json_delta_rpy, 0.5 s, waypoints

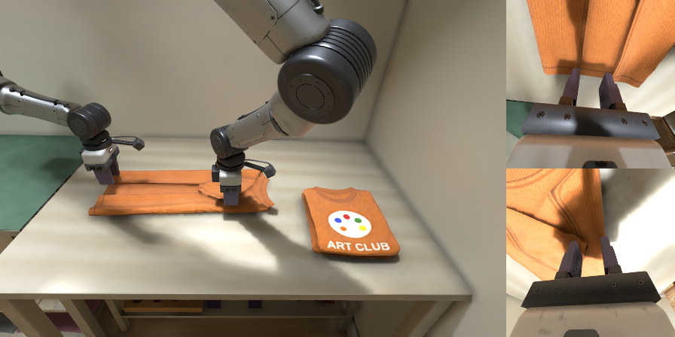R 217 -299 826, 0 1 -100, -85 -53 0, 33. L 102 43 836, 0 0 -100, -85 -52 0, 34. Base. Camera -249 -606 1308, 73 38 -57, 48 -88 3

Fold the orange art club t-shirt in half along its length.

{"right": {"position": {"x": -2.4, "y": 19.1, "z": 16.7}, "rotation": {"roll": -0.1, "pitch": 0.0, "yaw": 1.7}}, "left": {"position": {"x": -7.6, "y": -4.7, "z": 2.2}, "rotation": {"roll": 0.5, "pitch": 0.0, "yaw": 4.9}}, "base": {"forward": 0.0, "left": 0.1, "turn_left": 0.0}}
